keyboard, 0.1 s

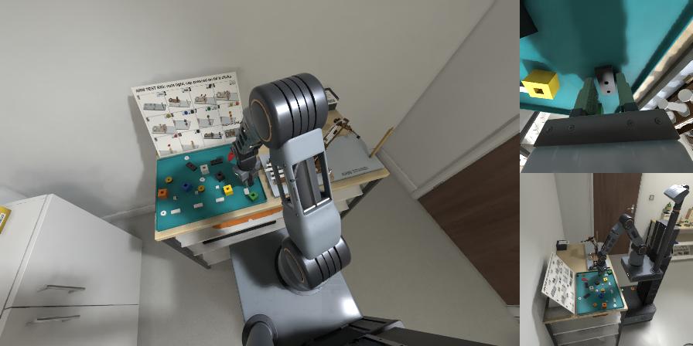R -49 655 419, 0 100 0, 72 0 70, 32. Base. Camera 682, 0 82 57, 100 0 0

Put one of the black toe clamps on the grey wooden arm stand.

> f3
